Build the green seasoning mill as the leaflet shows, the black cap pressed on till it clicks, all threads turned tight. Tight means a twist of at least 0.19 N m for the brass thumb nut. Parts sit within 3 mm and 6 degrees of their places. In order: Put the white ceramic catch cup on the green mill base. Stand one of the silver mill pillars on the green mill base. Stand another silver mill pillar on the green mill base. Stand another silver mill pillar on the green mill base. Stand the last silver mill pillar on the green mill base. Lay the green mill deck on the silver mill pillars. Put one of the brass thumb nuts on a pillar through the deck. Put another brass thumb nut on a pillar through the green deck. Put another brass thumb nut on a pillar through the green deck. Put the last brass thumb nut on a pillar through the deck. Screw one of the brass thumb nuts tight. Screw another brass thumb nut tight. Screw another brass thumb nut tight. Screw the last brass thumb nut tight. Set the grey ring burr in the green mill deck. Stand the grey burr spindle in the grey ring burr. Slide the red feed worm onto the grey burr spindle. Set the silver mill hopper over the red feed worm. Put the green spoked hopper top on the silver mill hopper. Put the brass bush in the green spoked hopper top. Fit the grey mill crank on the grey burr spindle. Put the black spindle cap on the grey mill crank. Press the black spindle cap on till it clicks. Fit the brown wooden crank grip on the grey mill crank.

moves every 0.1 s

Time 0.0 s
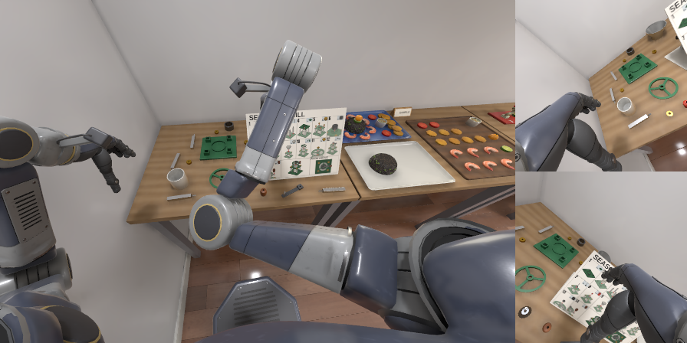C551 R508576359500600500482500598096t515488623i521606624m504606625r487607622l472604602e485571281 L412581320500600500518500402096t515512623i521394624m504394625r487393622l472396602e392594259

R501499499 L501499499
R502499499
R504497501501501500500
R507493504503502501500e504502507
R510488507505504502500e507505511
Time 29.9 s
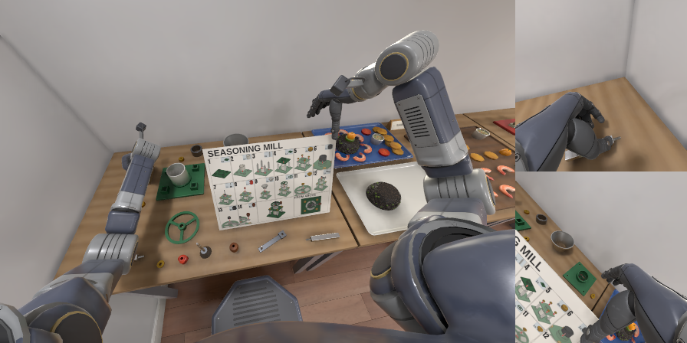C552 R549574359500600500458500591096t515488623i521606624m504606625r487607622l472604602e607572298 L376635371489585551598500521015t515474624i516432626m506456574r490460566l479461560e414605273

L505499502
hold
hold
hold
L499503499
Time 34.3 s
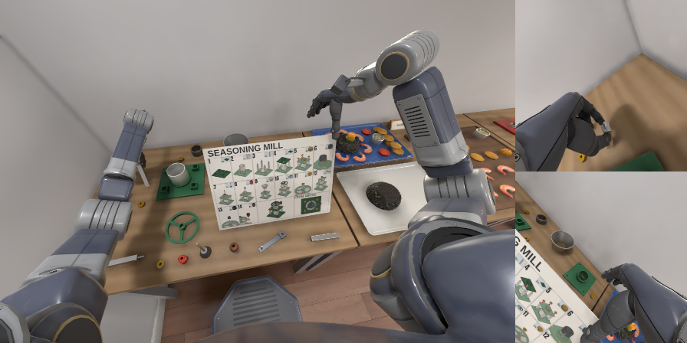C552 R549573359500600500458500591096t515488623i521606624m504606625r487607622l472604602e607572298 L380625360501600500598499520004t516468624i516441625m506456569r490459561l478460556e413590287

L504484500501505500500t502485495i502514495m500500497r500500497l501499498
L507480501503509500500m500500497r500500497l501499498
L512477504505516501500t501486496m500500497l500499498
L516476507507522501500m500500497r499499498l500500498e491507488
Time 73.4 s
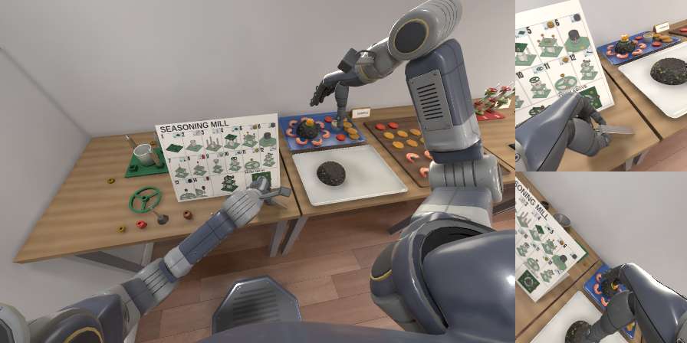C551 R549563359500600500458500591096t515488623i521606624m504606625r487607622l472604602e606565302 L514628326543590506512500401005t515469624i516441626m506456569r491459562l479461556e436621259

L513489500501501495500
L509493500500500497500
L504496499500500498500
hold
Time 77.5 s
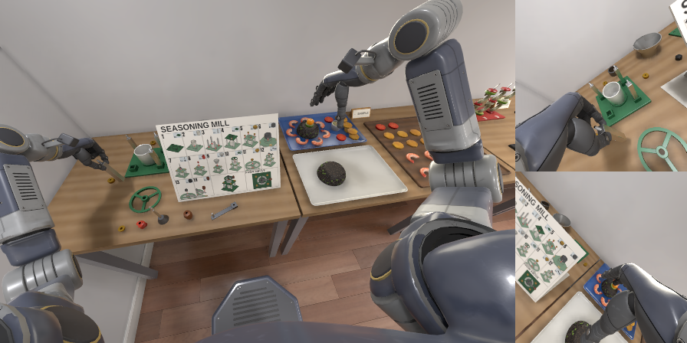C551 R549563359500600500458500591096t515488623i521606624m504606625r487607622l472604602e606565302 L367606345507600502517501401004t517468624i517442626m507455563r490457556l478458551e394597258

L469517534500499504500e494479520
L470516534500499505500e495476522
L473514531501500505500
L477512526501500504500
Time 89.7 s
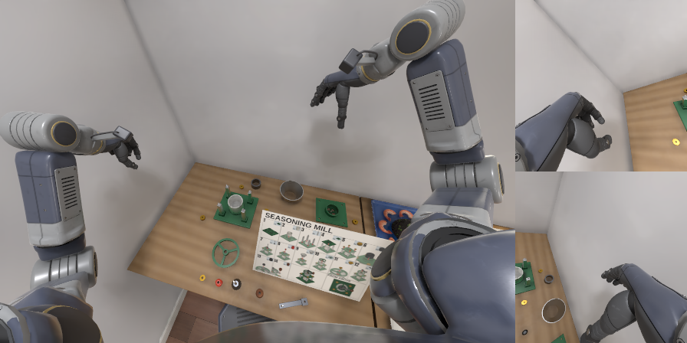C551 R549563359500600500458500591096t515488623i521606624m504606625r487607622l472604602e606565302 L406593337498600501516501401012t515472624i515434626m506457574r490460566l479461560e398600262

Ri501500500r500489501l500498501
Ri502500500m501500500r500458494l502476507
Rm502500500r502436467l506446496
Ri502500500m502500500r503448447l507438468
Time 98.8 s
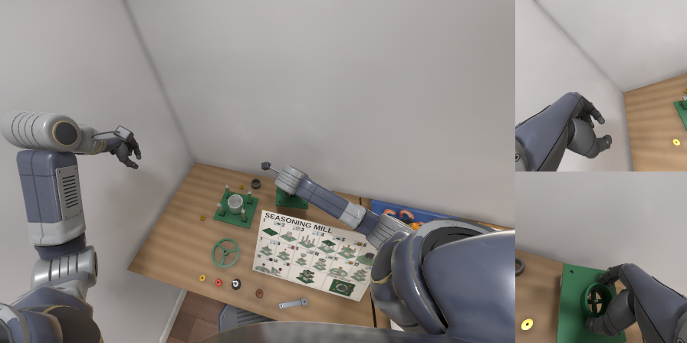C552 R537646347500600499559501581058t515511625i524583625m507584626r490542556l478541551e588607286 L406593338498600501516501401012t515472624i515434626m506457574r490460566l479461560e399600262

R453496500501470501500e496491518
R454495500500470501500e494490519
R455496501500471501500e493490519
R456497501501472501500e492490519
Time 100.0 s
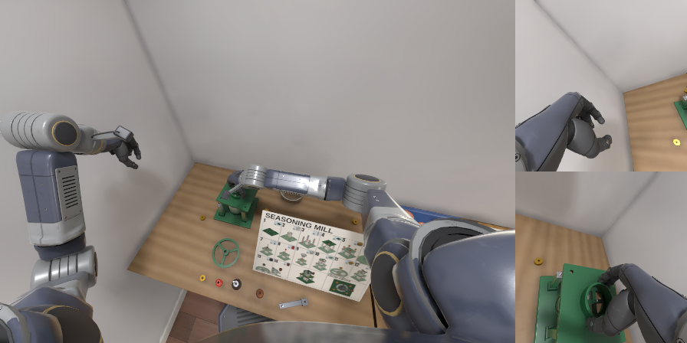C552 R477654348501600499434501575058t515511625i524583625m507584626r490542556l478541551e573594310 L406593338498600501516501401012t515472624i515434626m506457574r490460566l479461560e399600261

R483505500500488502500e488494508
R493503499501495501500t503529494i498485498r500501499e493498504
R499499500501499501500e497499502
Re499499501
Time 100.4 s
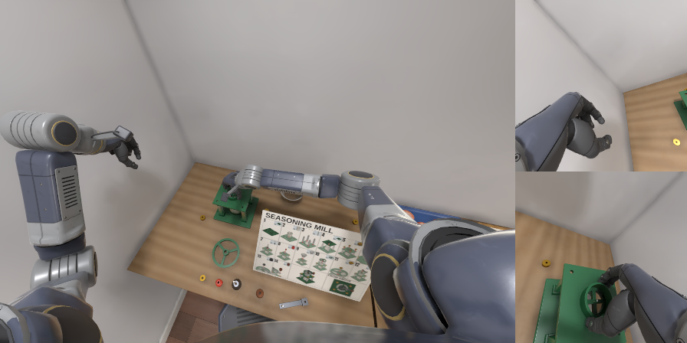C552 R474657348500600499428500569058t516511625i524583625m507584626r490543556l478541551e569593312 L406593337498600501516501401012t515472624i515434626m506457574r490460566l479461560e399600261

hold
R501496499
hold
R501496499500500500500
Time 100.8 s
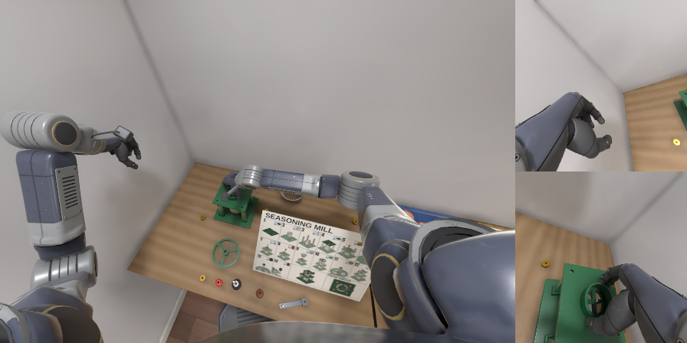C552 R474657348499600499428500569058t516511624i524583625m507583626r490543556l478541551e569593312 L406593338498600501516501401012t515472624i515434626m506457574r490460566l479461560e399600261

R501495499501499499500
R502496499502499498500
R502497499502499498500t500530494
R501501499
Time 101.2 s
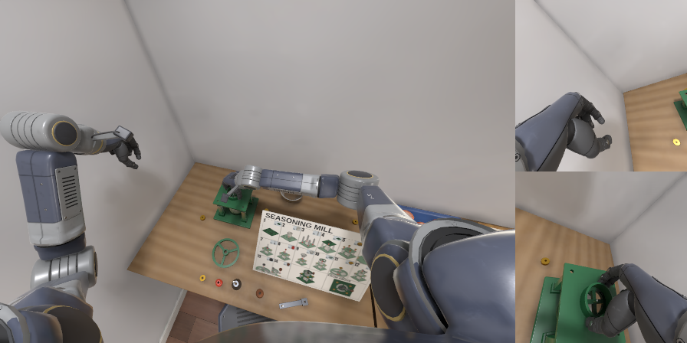C552 R474657349502600501427501569058t516511624i524583625m507583626r490543556l478541551e569593312 L406593338498600501516501401012t515472624i515434626m506457574r490460566l479461560e399600261

R501504499
R501508498
R501509498
R501508498
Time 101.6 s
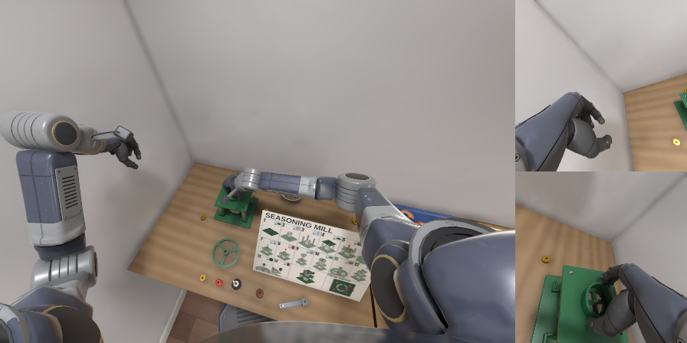C552 R474661349502600501427501568058t515511624i524584625m506584626r490543556l478541551e567594312 L406593338498600501516501401012t515472624i515434626m506457574r490460566l479461560e399600262

R502507498
R502506499
hold
Rt503529495m500483496
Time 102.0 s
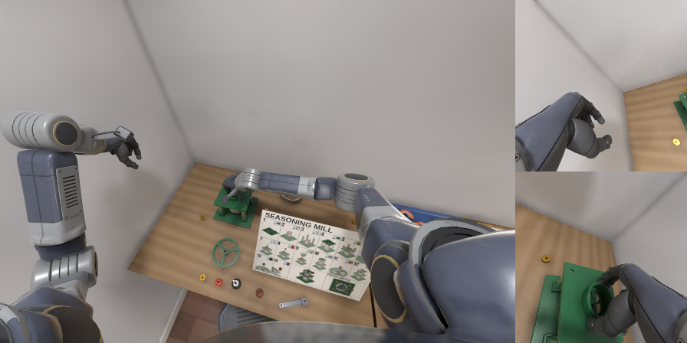C551 R473662350502600501427501568058t514511624i524584625m506584626r490543556l478541551e567595312 L406593338498600501516501401012t515472624i515434626m506457574r490460566l479461560e399600262

hold
hold
R502503497
R502500497
R502495498e501497502
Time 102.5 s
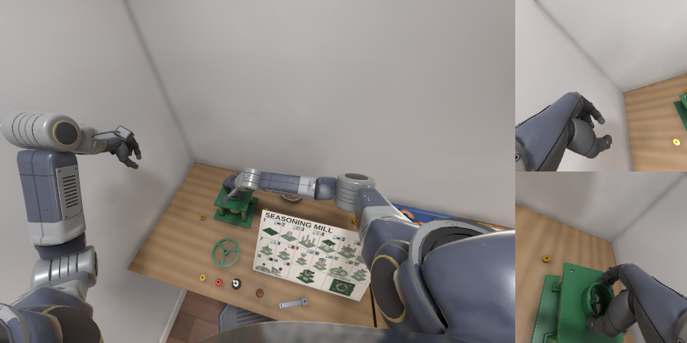C552 R474662349502600501427501568058t515511624i524584625m506584626r490543556l478541551e567594312 L406593338498600501516501401012t515472624i515434626m506457574r490460566l479461560e399600262

R501488499e501494504
R501485499e502494503
R501485498501500501500e502495502
R501489497e500497502
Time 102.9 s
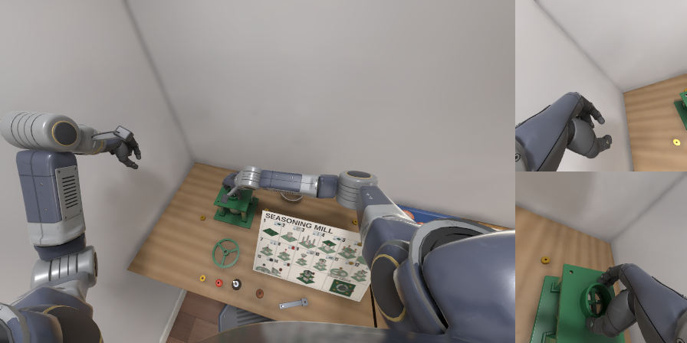C552 R474659349502600501427501569058t515511624i524583625m506584626r490543556l478541551e568593312 L406593338498600501516501401012t515472624i515434626m506457574r490460566l479461560e399600261

R501492498e499498502
R501494499e499498502
Re499498502
hold
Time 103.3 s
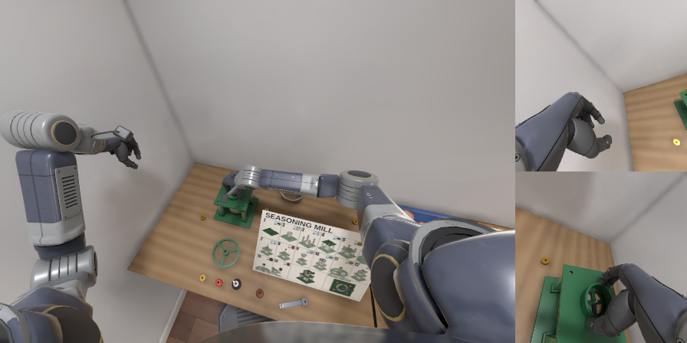C552 R474657349502600501427501569058t515511624i524583625m506584626r490543556l478541551e568592313 L406593338498600501516501401012t515472624i515434626m506457574r490460566l479461560e399600262

hold
hold
R501495498502500501500
R501495498503501503500
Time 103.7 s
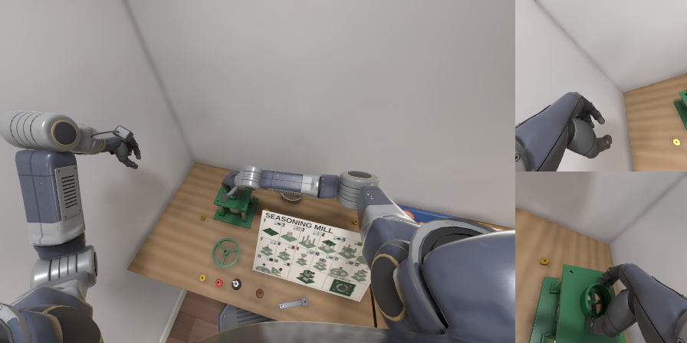C552 R474657349502600502427500568058t515511624i524583625m506584626r490543556l478541551e569593312 L406593338498600501516501401012t515472624i515434626m506457574r490460566l479461560e399600262

R501496498503501503500
R501497497503500503500
R501500498
R501504499
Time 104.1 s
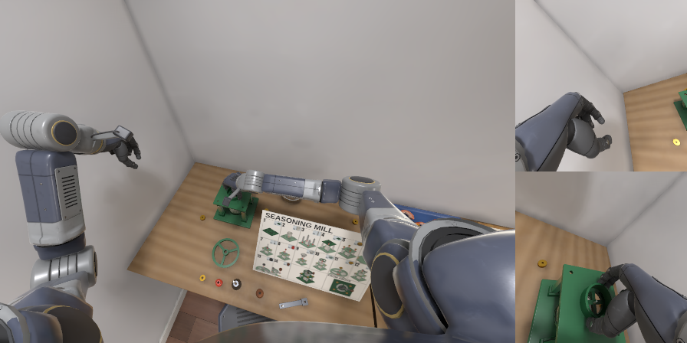C552 R474659349498600506428494569058t515510624i524583625m506583626r490543556l478541551e570595310 L406593338498600501516501401012t515472624i515434626m506457574r490460566l479461560e399600262

R501507498
R501508497
R502510498e496502499
R502511498e496502500
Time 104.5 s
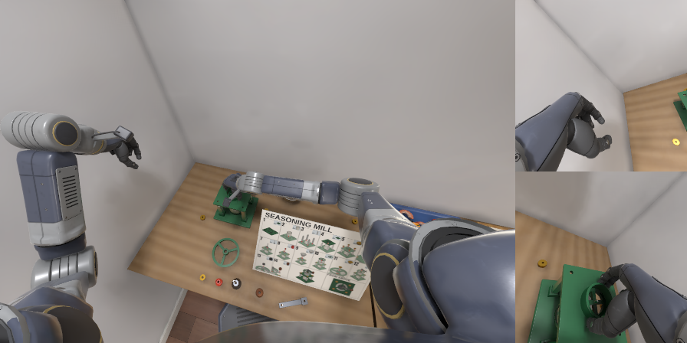C551 R473660350497600506428493569058t515510624i524583625m506583626r490543556l478541551e569597310 L406593338498600501516501401012t515472624i515434626m506457574r490460566l479461560e399601263

Re497503499
hold
hold
hold
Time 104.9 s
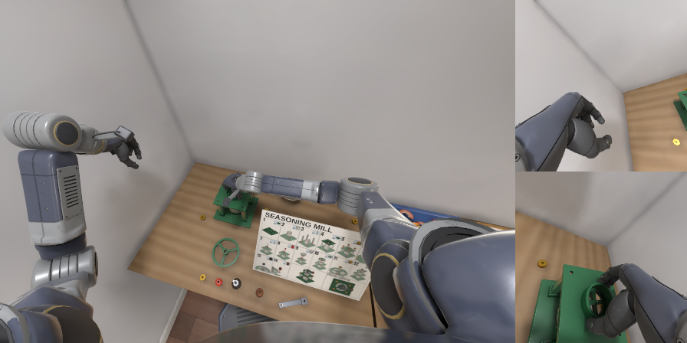C551 R473660350497600506428493569058t514510624i524583625m506583625r490543556l478541551e569596311 L406593338498600501516501401012t515472624i515434626m506457574r490460566l479461560e399601263

R503507497
R503503498
R502497498
R501491498
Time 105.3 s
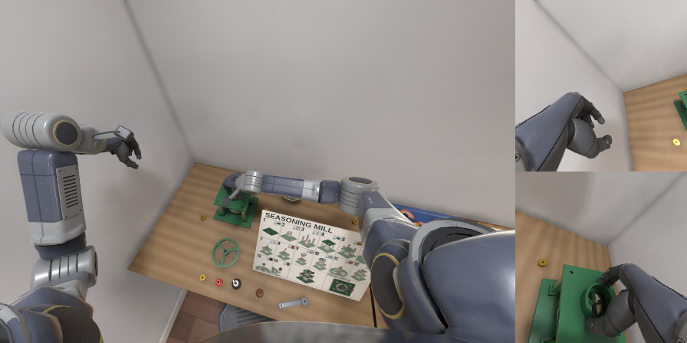C552 R473659349498600505428495569058t515510624i524583625m506583626r490543556l478541551e570596310 L406593338498600501516501401012t515472624i515434626m506457574r490460566l479461560e399600262

R501489497e502495503
R502488497e502495503
R502490496e501496502
Re499497502
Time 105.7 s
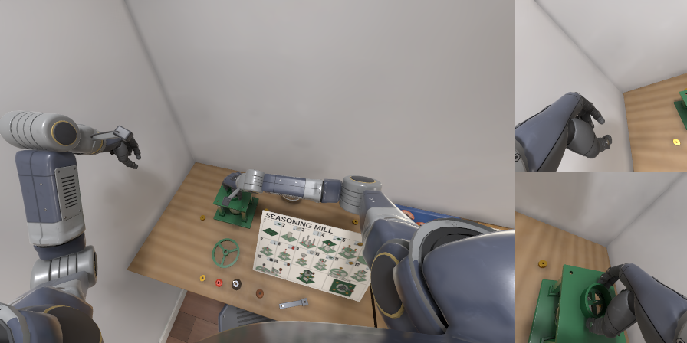C552 R474657348498600506428495569058t515510624i524583625m506583626r490543556l478541551e571595310 L406593337498600501516501401012t515472624i515434626m506457574r490460566l479461560e399600262

hold
hold
R500496500
hold
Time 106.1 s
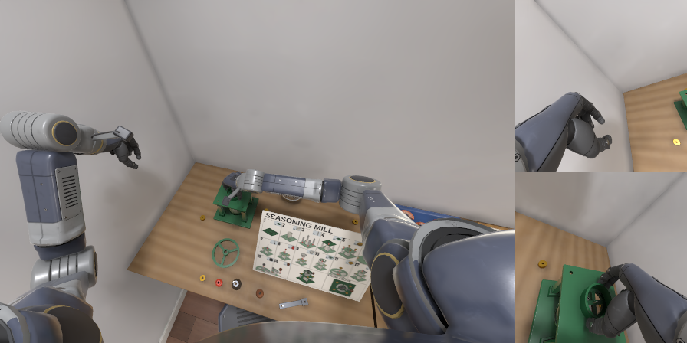C552 R474657348498600506428495569058t515510624i524583625m506583626r490543556l478541551e571595310 L406593338498600501516501401012t515472624i515434626m506457574r490460566l479461560e399600261

R500497499500501501500
R500499498
R500502498
R501505498
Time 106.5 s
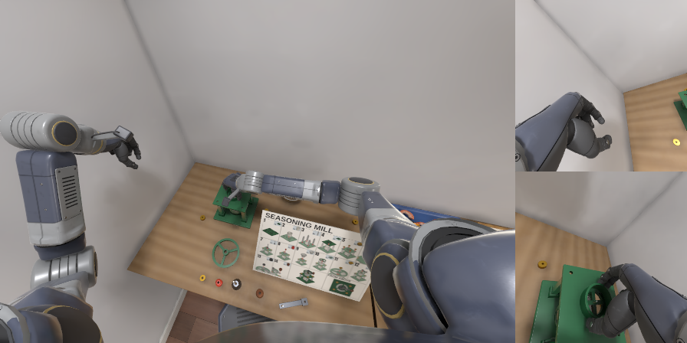C552 R473659349497600505428494570058t515510624i524583625m506583626r490543556l478541551e570596310 L406593338498600501516501401012t515472624i515434626m506457574r490460566l479461560e399600262

R501508498
R502509498
R502511498e496502500
R502512499e496502501
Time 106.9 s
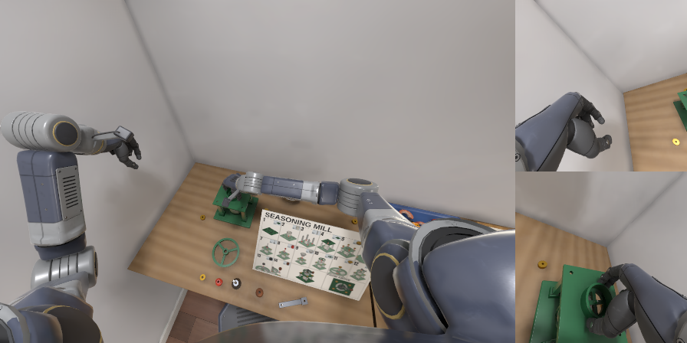C551 R472660350496600506428493569058t515510624i524583625m506583625r490543556l478541551e569597311 L406593338498600501516501401012t515472624i515434626m506457574r490460566l479461560e399601263

Re497503499
hold
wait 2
R503510498
R503507498
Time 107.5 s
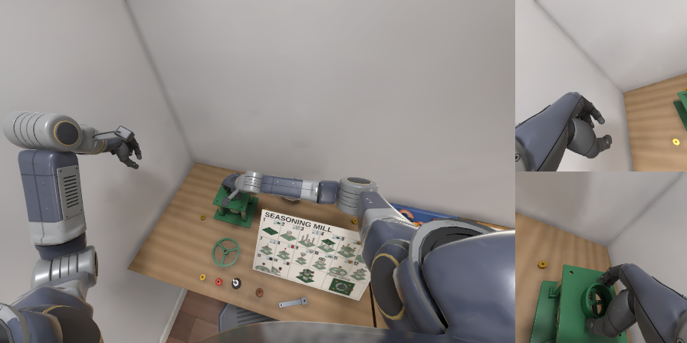C551 R472660350496600506428493569058t515510624i524582625m506583625r490543556l478541551e569596311 L406593338498600501516501401012t515472624i515434626m506457574r490460566l479461560e399601263

R502502498
R502497499
R502493499
R502490498
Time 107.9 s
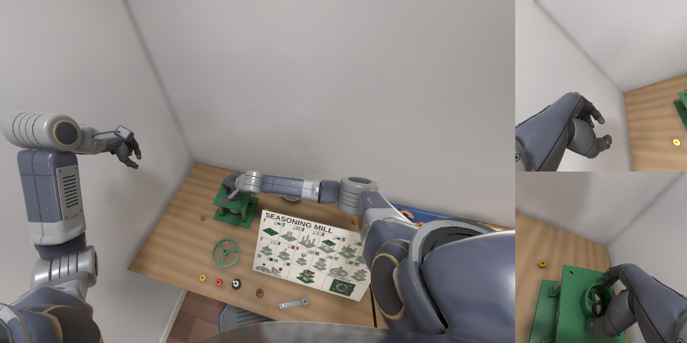C552 R473659349497600505428495569058t515510624i524583625m506583625r490543556l478541551e570596310 L406593338498600501516501401012t515472624i515434626m506457574r490460566l479461560e399600262

R502489498
R503490498
hold
R501495498
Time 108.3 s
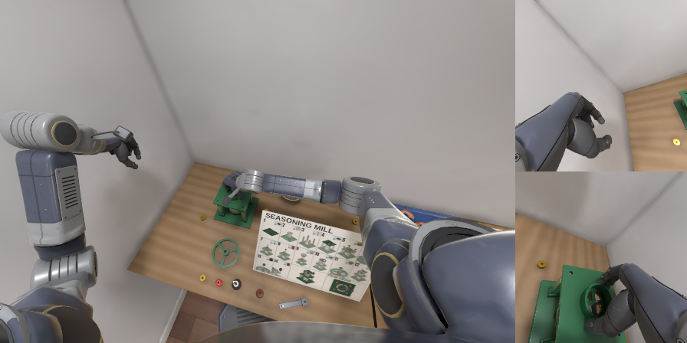C552 R474657349497600505428494570058t515510624i524583625m506583626r490543556l478541551e571596310 L406593338498600501516501401012t515472624i515434626m506457574r490460566l479461560e399600262

hold
hold
hold
R502496498500499500500
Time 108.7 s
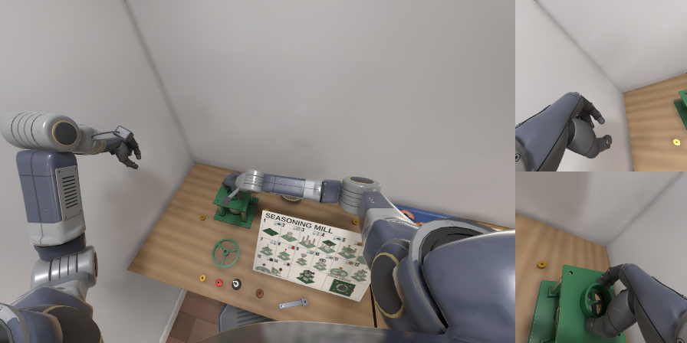C552 R474657349497600505428494570058t515510624i524583625m506583626r490543556l478541551e571596310 L406593338498600501516501401012t515472624i515434626m506457574r490460566l479461560e399600261

R502499498e499497503
R502503498500500500500e498499502
R501507498e496502500
R501509498e496504498
